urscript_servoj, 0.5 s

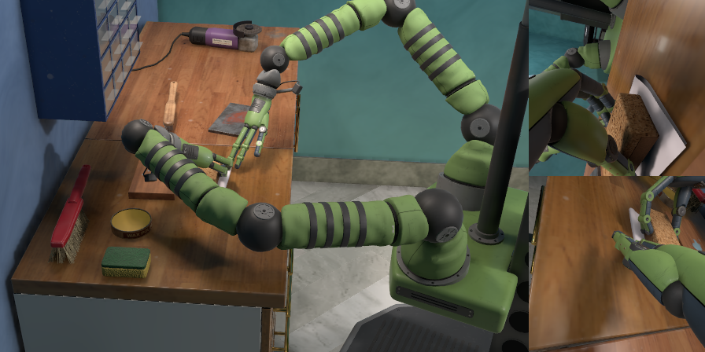R joints 2 44 37 92 -21 43 -45, 596 50 869, -1 -6 -100, 10 99 -6, 31, tips 62 122 85, 27 163 112, 4 174 119. L joints 43 73 89 64 -33 109 -140, 649 241 897, 14 -68 -72, 95 29 -8, 68, tips 15 4 146, 23 -78 144, 6 -79 144. Torso joints 320. Camera -196 1643 1921, 37 -76 -54, -89 -45 2
servoj([0.0389, 0.7721, 0.6538, 1.6054, -0.3723, 0.7544, -0.7915]) # right
rq_move(187) # right
set_thumb([0.062, 0.122, 0.085]) # right
set_index([0.027, 0.163, 0.112]) # right
set_middle([0.004, 0.174, 0.119]) # right
servoj([0.7505, 1.2785, 1.5520, 1.1198, -0.5743, 1.8986, -2.4425]) # left
rq_move(108) # left
set_thumb([0.015, 0.004, 0.146]) # left
set_index([0.023, -0.078, 0.144]) # left
set_middle([0.006, -0.079, 0.144]) # left
set_torso([0.320])

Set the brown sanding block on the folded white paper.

servoj([0.0351, 0.7727, 0.6507, 1.6034, -0.3747, 0.7582, -0.7890]) # right
rq_move(190) # right
set_middle([0.004, 0.173, 0.120]) # right
rq_move(104) # left
set_thumb([0.015, 0.005, 0.147]) # left
set_index([0.023, -0.081, 0.144]) # left
set_middle([0.006, -0.082, 0.144]) # left
